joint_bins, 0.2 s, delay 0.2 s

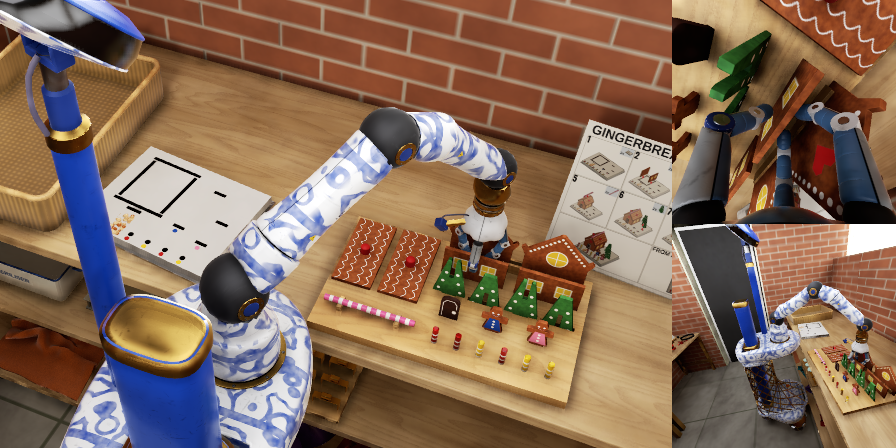R joints 36 51 1 82 0 48 -37, 505 -320 881, 1 1 -100, 100 1 1, 30, tips 0 -23 147, 19 11 146, -20 12 147. Torso joints 576. Base. Camera -738 -435 2216, 66 22 -72, 35 -94 3

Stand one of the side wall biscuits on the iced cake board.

128 128 128 128 128 128 128 45 128 132 128 126 126 128 131 126 128 128 128 128 128
